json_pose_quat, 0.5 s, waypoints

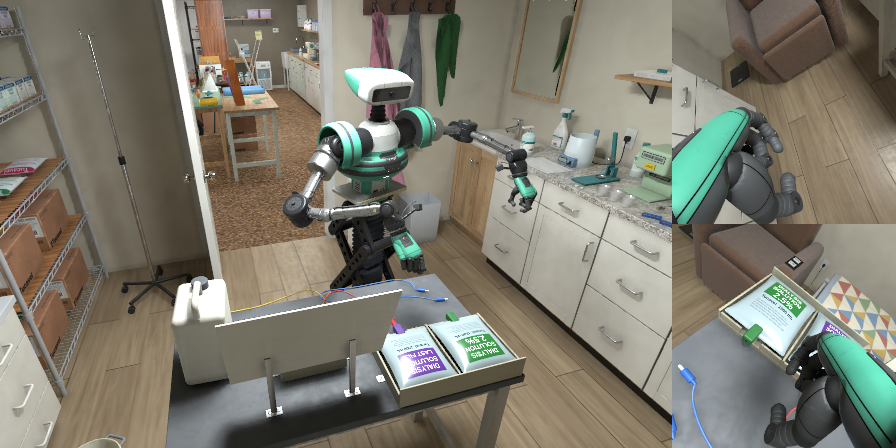R 474 -236 986, -6 18 -98, 98 -16 -8, 22, tips 16 20 107, 17 71 108, 6 44 75, -10 40 66, -21 39 60. L 446 402 1007, -17 3 -98, -97 17 18, 14, tips 18 -26 106, 17 -68 108, 6 -43 75, -10 -40 66, -22 -39 59. Base. Camera 1246 -1104 1754, -72 52 -46, 59 81 -2
{"right": {"position": [0.474, -0.236, 0.986], "rotation": [0.088, -0.760, -0.642, -0.038], "gripper": 0.022, "thumb": [0.016, 0.020, 0.107], "index": [0.017, 0.071, 0.108], "middle": [0.006, 0.044, 0.075], "ring": [-0.010, 0.040, 0.066], "little": [-0.021, 0.039, 0.060]}, "left": {"position": [0.446, 0.402, 1.007], "rotation": [0.058, 0.641, -0.763, -0.066], "gripper": 0.014, "thumb": [0.018, -0.026, 0.106], "index": [0.017, -0.068, 0.108], "middle": [0.006, -0.043, 0.075], "ring": [-0.010, -0.040, 0.066], "little": [-0.022, -0.039, 0.059]}, "base": [0.000, 0.000, 0.000]}

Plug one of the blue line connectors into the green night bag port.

{"right": {"position": [0.469, -0.158, 0.866], "rotation": [0.084, -0.849, -0.501, -0.144], "gripper": 0.016, "thumb": [0.017, 0.025, 0.106], "index": [0.017, 0.068, 0.108], "little": [-0.020, 0.038, 0.061]}, "left": {"rotation": [0.058, 0.641, -0.762, -0.070], "middle": [0.006, -0.044, 0.074], "little": [-0.021, -0.039, 0.059]}}
